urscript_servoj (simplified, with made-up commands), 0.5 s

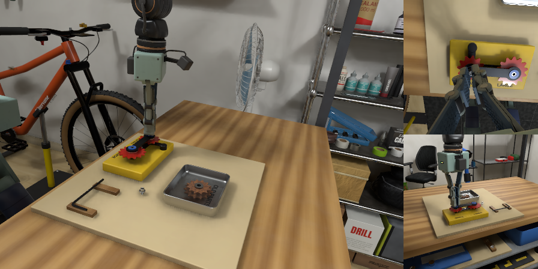R joints -49 34 -41 94 25 61 161, 514 174 90, 0 0 -100, 34 -94 0, 6. Torso joints 324. Base. Camera 825 -412 372, -26 88 -41, 94 33 10
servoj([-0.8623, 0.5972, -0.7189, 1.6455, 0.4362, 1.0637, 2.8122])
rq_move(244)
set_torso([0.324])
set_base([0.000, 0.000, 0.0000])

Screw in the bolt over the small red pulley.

servoj([-0.7771, 0.5588, -0.5912, 1.6451, 0.3469, 1.0424, 2.3269])
rq_move(216)
